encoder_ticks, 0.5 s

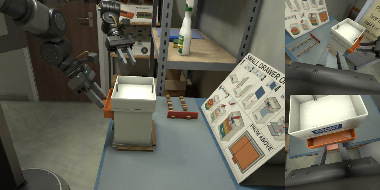R joints 103 -12 -118 96 -52 -27 -10, 539 120 989, 54 28 -79, 46 -89 0, 39. L joints 103 77 -118 130 -22 -22 -83, 523 322 1065, 71 -41 -58, -50 -86 -1, 28. Torso joints 791. Base. Camera 925 -363 1332, -39 80 -46, 89 46 4
3224,1909,704,3141,1461,1741,1932,39,3223,2922,707,3531,1797,1797,1099,28,791,0,0,2048

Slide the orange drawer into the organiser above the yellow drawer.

3207,1898,700,3050,1493,1779,1863,29,3223,2923,707,3531,1798,1797,1098,28,791,0,0,2048
